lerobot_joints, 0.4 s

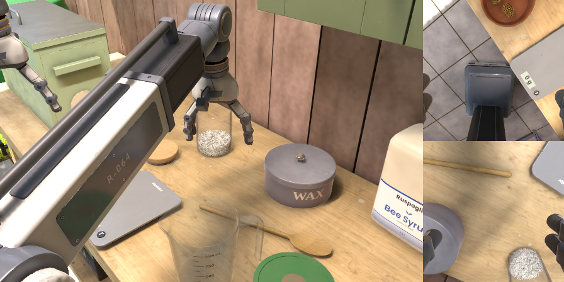R joints 27 102 105 -1 -98 -99, 522 -419 179, 7 -6 -100, 33 95 -3, 111, tips 0 -65 147, 12 64 148, -12 64 148. L joints -21 111 124 0 -111 111, 524 -15 262, 0 0 -100, 0 -100 0, 126, tips 0 75 145, 12 -74 147, -12 -74 147. Torso joints 681. Camera -200 -389 619, 85 -2 -53, -3 -100 -3
{"right_j1.pos": 27.3, "right_j2.pos": 102.4, "right_j3.pos": 104.6, "right_j4.pos": -1.2, "right_j5.pos": -97.6, "right_j6.pos": -98.6, "right_grip.pos": 88, "right_thumb_x.pos": 0.0, "right_thumb_y.pos": -64.5, "right_thumb_z.pos": 147.0, "right_index_x.pos": 11.5, "right_index_y.pos": 63.8, "right_index_z.pos": 147.7, "right_middle_x.pos": -11.5, "right_middle_y.pos": 63.8, "right_middle_z.pos": 147.7, "left_j1.pos": -21.2, "left_j2.pos": 111.2, "left_j3.pos": 124.4, "left_j4.pos": 0.1, "left_j5.pos": -111.2, "left_j6.pos": 111.3, "left_grip.pos": 100, "left_thumb_x.pos": 0.0, "left_thumb_y.pos": 75.1, "left_thumb_z.pos": 145.4, "left_index_x.pos": 11.5, "left_index_y.pos": -74.1, "left_index_z.pos": 146.5, "left_middle_x.pos": -11.5, "left_middle_y.pos": -74.1, "left_middle_z.pos": 146.5, "t1.pos": 680.8}

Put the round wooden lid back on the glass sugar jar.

{"right_j1.pos": 17.4, "right_j2.pos": 99.0, "right_j3.pos": 126.9, "right_j4.pos": -3.1, "right_j5.pos": -91.7, "right_j6.pos": -77.6, "right_grip.pos": 94, "right_thumb_x.pos": 0.0, "right_thumb_y.pos": -67.8, "right_thumb_z.pos": 145.4, "right_index_x.pos": 11.5, "right_index_y.pos": 67.4, "right_index_z.pos": 147.0, "right_middle_x.pos": -11.5, "right_middle_y.pos": 67.4, "right_middle_z.pos": 147.0, "left_j1.pos": -21.3, "left_j2.pos": 111.3, "left_j3.pos": 125.1, "left_j4.pos": 0.0, "left_j5.pos": -111.3, "left_j6.pos": 111.3, "left_grip.pos": 100, "left_thumb_x.pos": 0.0, "left_thumb_y.pos": 75.2, "left_thumb_z.pos": 145.4, "left_index_x.pos": 11.5, "left_index_y.pos": -74.1, "left_index_z.pos": 146.5, "left_middle_x.pos": -11.5, "left_middle_y.pos": -74.1, "left_middle_z.pos": 146.5, "t1.pos": 680.8}
